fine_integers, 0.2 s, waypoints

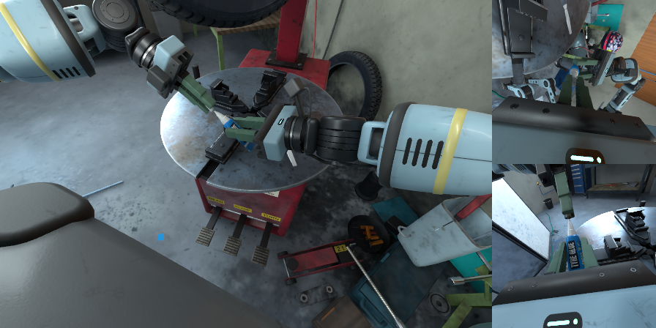R 517 200 869, 1 96 -28, 100 -1 1, 27. L 518 266 907, 1 -81 -59, 0 -59 81, 9. Camera 216 32 1184, 55 26 -79, 43 -90 0
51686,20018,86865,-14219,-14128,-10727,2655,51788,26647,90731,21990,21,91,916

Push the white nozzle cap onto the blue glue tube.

51697,20001,86890,-14218,-14126,-10728,2216,51842,26088,90340,21993,20,96,0
